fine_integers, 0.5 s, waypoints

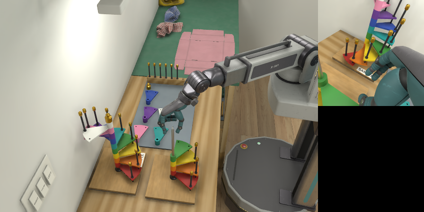R 528 506 1018, -11 34 -94, 98 20 -4, 36, tips 15 22 122, 24 73 123, 6 73 123, -8 31 78, -18 32 70. Base. Camera 290 1380 1966, 23 -71 -67, -96 -27 -4
52769,50638,101781,-17976,-21820,-2811,3602,1494,2186,12170,2404,7302,12302,648,7273,12266,-834,3125,7837,-1787,3232,6989,0,0,0

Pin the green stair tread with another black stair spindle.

57868,31214,102505,-23334,-18548,-2137,3561,1501,2197,12171,2401,7309,12301,645,7202,12262,-821,3146,7741,-1778,3254,7052,7,-22,1
